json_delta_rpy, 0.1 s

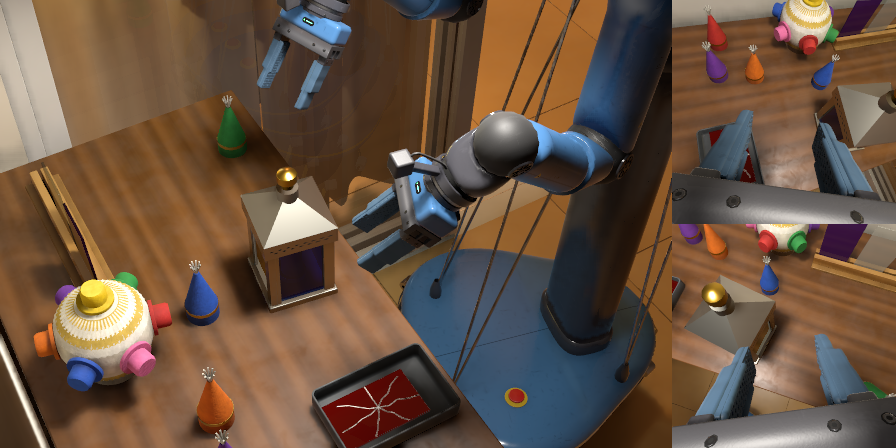R 517 25 280, 53 30 -79, 63 -77 13, 58. L 487 331 272, 69 -14 -71, -20 -98 0, 58. Base. Camera 760 1115 1233, -19 -64 -75, -96 28 0

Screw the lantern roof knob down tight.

{"right": {"position": {"x": -0.2, "y": -3.4, "z": 1.4}, "rotation": {"roll": 0.2, "pitch": -0.6, "yaw": -0.4}}}
